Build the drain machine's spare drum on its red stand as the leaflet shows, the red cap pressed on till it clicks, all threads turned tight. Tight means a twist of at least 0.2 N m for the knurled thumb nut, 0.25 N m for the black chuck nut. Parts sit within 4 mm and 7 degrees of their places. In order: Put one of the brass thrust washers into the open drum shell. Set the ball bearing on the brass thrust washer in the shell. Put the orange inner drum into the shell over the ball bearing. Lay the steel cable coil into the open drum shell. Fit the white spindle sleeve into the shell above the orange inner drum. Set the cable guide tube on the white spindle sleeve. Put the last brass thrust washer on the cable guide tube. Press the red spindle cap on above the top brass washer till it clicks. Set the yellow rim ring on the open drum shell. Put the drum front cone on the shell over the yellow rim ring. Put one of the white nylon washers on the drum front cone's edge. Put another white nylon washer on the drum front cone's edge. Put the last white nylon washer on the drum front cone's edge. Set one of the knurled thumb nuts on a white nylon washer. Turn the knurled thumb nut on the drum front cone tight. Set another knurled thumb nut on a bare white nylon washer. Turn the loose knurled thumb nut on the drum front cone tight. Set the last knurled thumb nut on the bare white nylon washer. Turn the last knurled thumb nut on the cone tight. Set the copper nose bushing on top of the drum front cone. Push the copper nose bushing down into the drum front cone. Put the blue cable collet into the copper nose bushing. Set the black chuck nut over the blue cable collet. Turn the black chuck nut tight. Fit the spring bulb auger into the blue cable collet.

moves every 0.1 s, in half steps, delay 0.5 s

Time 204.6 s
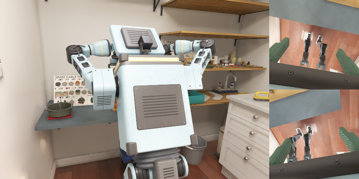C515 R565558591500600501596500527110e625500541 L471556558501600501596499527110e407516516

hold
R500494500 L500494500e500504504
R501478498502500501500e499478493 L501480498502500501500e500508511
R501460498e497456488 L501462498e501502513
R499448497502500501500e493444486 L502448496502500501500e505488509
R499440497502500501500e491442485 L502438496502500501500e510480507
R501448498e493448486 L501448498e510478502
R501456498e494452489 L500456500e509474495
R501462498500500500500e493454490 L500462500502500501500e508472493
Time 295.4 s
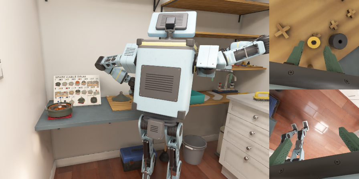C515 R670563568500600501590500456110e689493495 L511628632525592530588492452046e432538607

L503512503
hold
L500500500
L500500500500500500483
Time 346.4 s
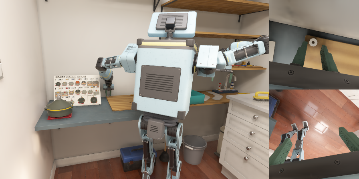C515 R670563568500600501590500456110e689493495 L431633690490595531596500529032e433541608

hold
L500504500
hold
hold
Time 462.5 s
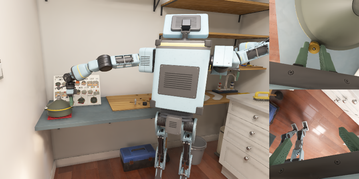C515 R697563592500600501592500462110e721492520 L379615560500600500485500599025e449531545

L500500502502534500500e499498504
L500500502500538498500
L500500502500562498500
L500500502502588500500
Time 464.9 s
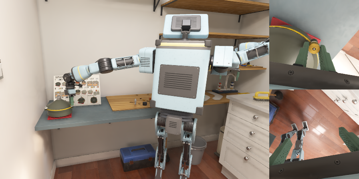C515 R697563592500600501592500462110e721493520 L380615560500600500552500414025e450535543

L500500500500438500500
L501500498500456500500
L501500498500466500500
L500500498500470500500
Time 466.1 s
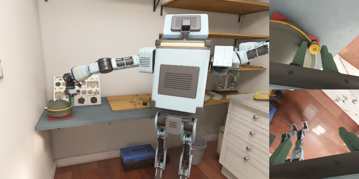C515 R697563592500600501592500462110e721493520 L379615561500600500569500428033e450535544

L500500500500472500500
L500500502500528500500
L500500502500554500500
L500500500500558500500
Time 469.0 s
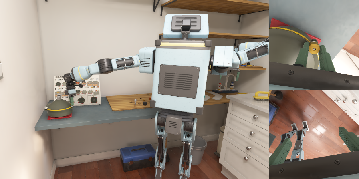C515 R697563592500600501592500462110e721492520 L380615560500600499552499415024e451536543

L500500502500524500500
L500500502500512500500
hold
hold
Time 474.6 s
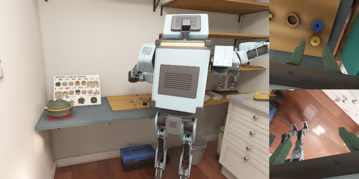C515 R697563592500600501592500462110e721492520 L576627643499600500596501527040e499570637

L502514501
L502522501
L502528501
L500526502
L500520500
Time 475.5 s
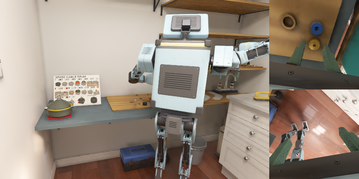C515 R697563592500600501592500462110e721492520 L576632644500600500596500526040e500572636

L500500500
hold
hold
hold
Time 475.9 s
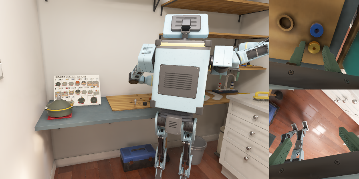C515 R697563592500600501592500462110e721492520 L576635644500600500596500526040e500573636

hold
L498482500
L492462500500498500500
L468448497500488500500e464470505
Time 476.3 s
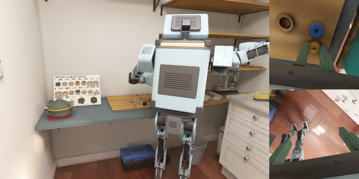C515 R697563592500600501592500462110e721492520 L576635644500600500596500526024e500573636

L443444493500480500500
L420450491498472500500
L406464488498466500500
L405476488500462500500
L407482490500462500500
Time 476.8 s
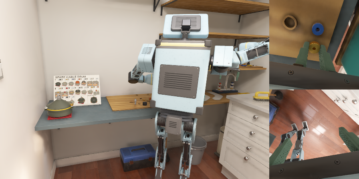C515 R697563592500600501592500462110e721492520 L575629644500600500596500528024e499572636

L409488491498464500500
L413492490498464500500
L415492490500462500500
L417494489500462500500
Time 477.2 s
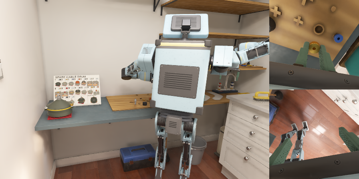C515 R697563592500600501592500462110e721492520 L557620642500600500587500549024e483563633

L418494491498464500500
L418494491499464502500
L422494492500462502500
L423496490500462500500
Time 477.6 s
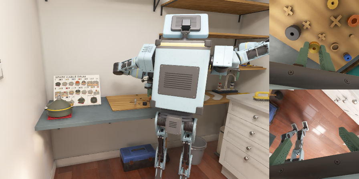C515 R697563592500600501592500462110e721492520 L538617640500600500571500571024e466551623

L421496490500464500500
L422494492500464500500
L424494492500462500500
L426494493500462500500e494446460
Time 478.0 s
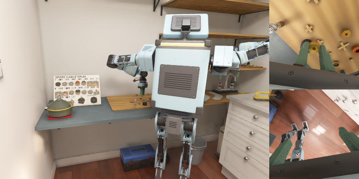C515 R697563592500600501592500462110e721492520 L520616638500600500549501587024e455534613

L426496491500464502500e497452464
L426496491500464502500e500454467
L424494492498464500500
L426494493500464500500
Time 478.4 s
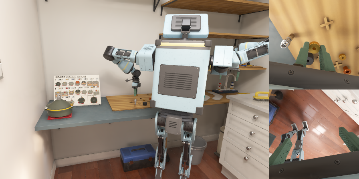C515 R697563592500600501592500462110e721492520 L503615636500600500523500597024e450516604

L426494491500464500500
L423494490500462502500
L424494492500462502500
L424496492500464500500
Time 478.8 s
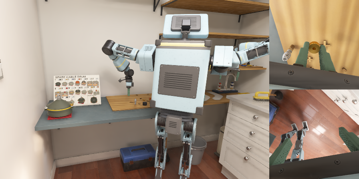C515 R697563592500600501592500462110e721493520 L487614634500600500495500600024e450505596

L422496492500464500500
L421494490499464502500
L421494490499464502500
L420494491500464500500
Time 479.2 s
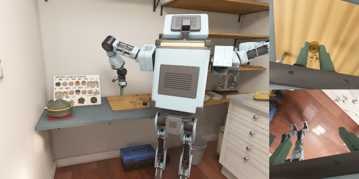C515 R697563592500600501592500462110e721493520 L471613632500600500468500595023e451497590

L418494491500464500500
L418496491500464502500
L416496492500462502500
L413494490500462500500e489522482
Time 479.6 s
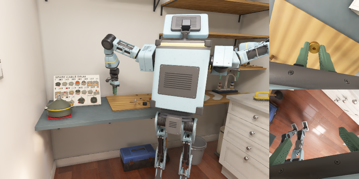C515 R697563592500600501592500462110e721493520 L454612630500600499443500582023e451494587

L409494489500464500500
L405494490500464502500
L399494489499464502500
L399492489499466502500
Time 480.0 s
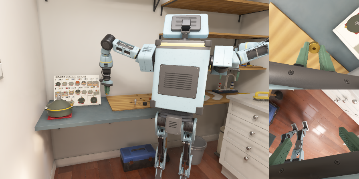C515 R697563592500600501592500462110e721493520 L436611628500600500423500564023e450495583

L405492490500470502500
L418494491500478502500
L438496492
L460496495
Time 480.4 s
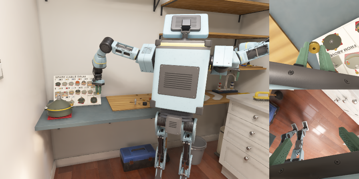C515 R697563592500600501592500462110e721492520 L416609626500600500408500540023e448500581

L479498499
L494500499
L500500498500498500500
hold
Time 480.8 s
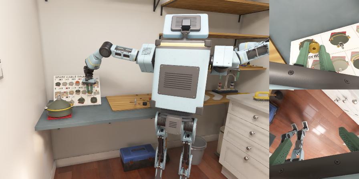C515 R697563592500600501592500462110e721492520 L397608624500600500402500521023e446508583

hold
B496504501
B490510503
B482517505
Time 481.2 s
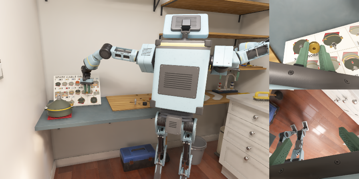C515 R697563592500600501592500462110e721492520 L393608624500600500402500521023e446512585

B476523507
B470528508
B467531509
B465533509
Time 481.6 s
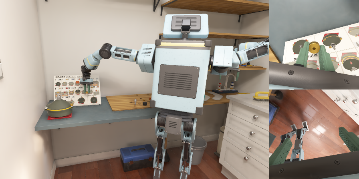C515 R697564592500600500592500462110e721492520 L392607623499600500402500520023e445512584

L500500500 B464533510
B465533510
B468530509
B473526507
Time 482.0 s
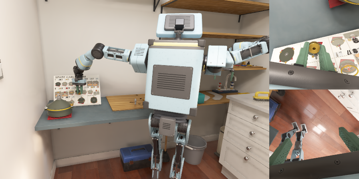C515 R681563588500600501593500464110e709492517 L377608612500600500402500518023e433511576

B479520506
B486514504
B493507502
hold
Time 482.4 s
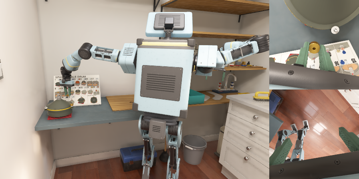C515 R661563582500600501594500467110e691492512 L356608597500600500401500515023e413511563

hold
hold
hold
hold
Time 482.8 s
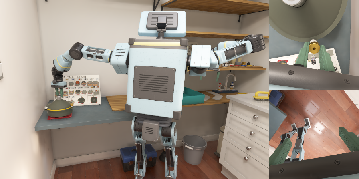C515 R650563578500600501595500468110e679492509 L344608588500600500401500514023e400512554

L498502500
L501504504
L501506508
L501508508
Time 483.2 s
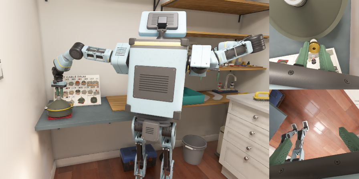C515 R651563579500600501595500468110e679492508 L345607589500600500401500514023e400512554

L501510506
L501510504
L499508504
L498508502
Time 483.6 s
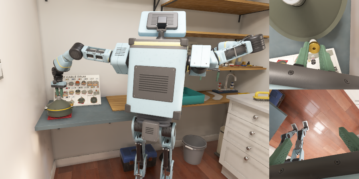C515 R650563578500600501595500468110e679492508 L345608589500600500401500514023e400512554

L500510500
L500510500
L500500500
hold
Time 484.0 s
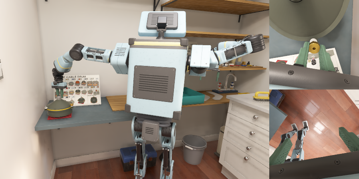C515 R650563578500600501595500468110e679492508 L345610590500600500401500514023e400513556

hold
hold
hold
hold
